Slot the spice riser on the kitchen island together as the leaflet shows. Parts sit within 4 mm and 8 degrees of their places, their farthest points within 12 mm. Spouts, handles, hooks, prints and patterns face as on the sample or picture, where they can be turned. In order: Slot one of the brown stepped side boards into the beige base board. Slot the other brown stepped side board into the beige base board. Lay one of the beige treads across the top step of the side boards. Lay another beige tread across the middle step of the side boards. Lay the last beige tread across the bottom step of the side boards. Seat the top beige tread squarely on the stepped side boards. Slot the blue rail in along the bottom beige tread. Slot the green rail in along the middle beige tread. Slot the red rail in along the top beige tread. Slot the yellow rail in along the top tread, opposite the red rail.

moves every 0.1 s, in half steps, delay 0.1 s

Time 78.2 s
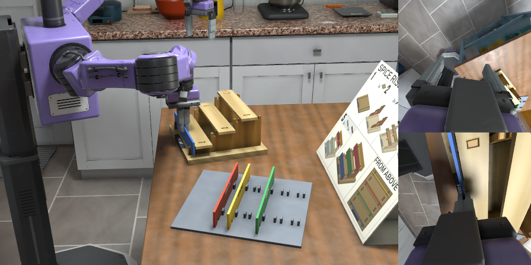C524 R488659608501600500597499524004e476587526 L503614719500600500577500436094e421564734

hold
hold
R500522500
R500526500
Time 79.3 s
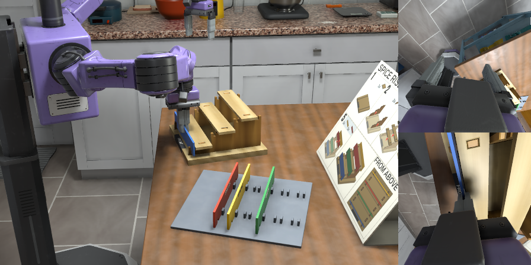C524 R488659608501600500597499524004e476587526 L503614719500600500577500436094e421564734

hold
hold
hold
hold
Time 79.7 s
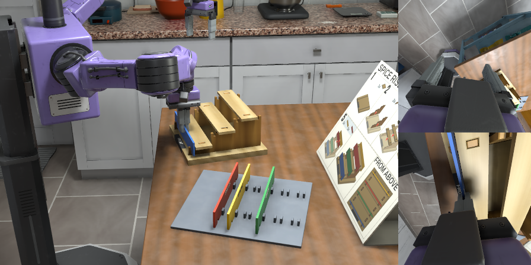C524 R488659608500600501597500524004e476587526 L504614719500600500577500436094e421564734

R500498500498500499517
hold
hold
R499500498500500500500
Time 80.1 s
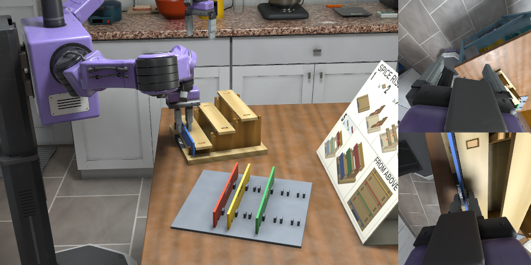C524 R488659608500600500597500524021e476586526 L504614719500600500577500436094e421564734

R500498500
R500480500
R503462495e491496492
R512454478
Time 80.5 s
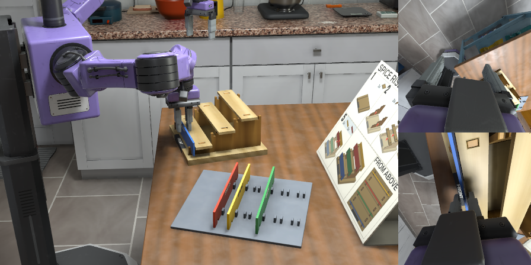C524 R488657608500600500597500524021e475586526 L504615719500600500577500436094e421564734

R525460453500502500500
R542472424500506500500
R554482402500512500500
R558492390498518501500
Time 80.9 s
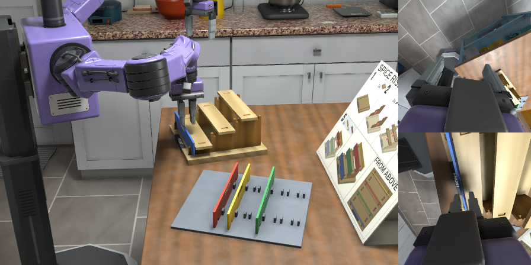C524 R493650598501600500598499522021e466589516 L504615719500600500577500436094e421564734

R562498387498522501500
R562502387498524501500
R562504387500524500500
R562506387498524501500
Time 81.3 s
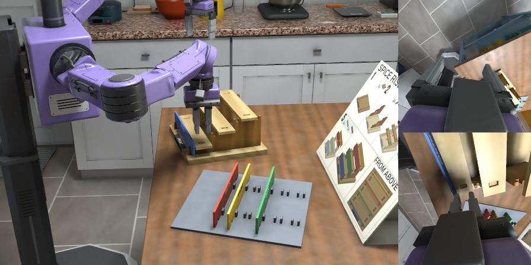C524 R504649578500600501600500508021e455598508 L504615719500600500577500436094e421564734

R562506387498524499500
R564504386498524499500
R564504386499524498500
R564506386500524500500
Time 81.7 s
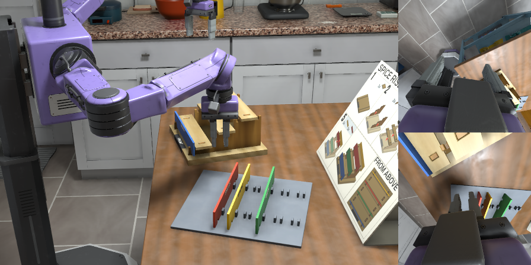C524 R515650557500600501600500494021e449602505 L504614719500600500577500436094e421564734

R564506386498524499500
R564508386498524499500
R562508387498522499500
R561510391498520499500
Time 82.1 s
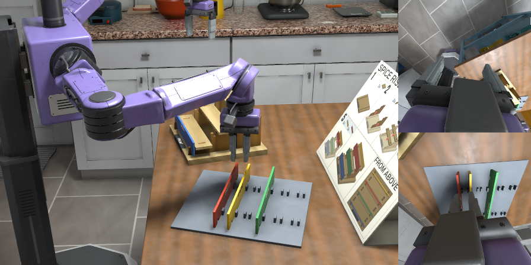C524 R527651537500600501598500479021e449602505 L504614719500600500577500436094e421564734

R557512399498516499500
R544516420
R531516443
R518512469
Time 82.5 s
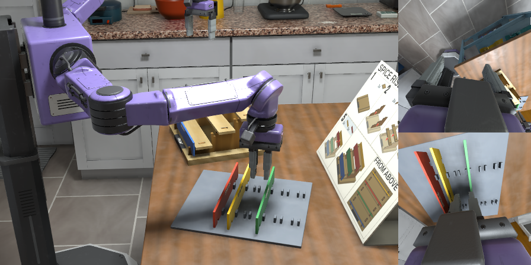C524 R536654520500600501596500470021e453599507 L504615719500600500577500436094e421564734

hold
hold
R500500500500502500500
hold
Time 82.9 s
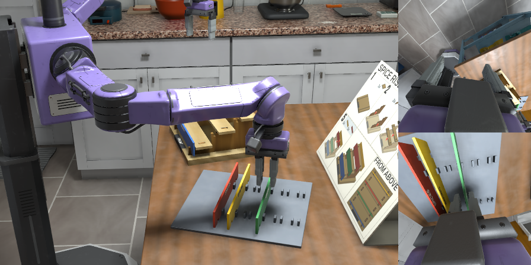C524 R538655517501600500596499470021e454599507 L504615719500600500577500436094e421564734

hold
R501520502
R501538502
R500544500
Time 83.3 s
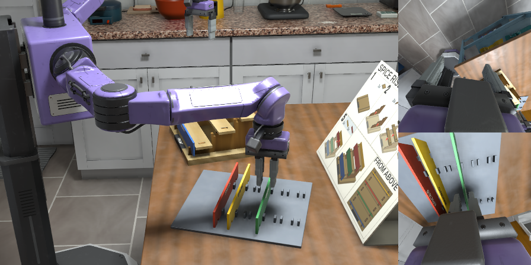C524 R538658517500600500595500470021e454599507 L504614719500600500577500436094e421564734

R502536499500498500500
R500522500
hold
hold
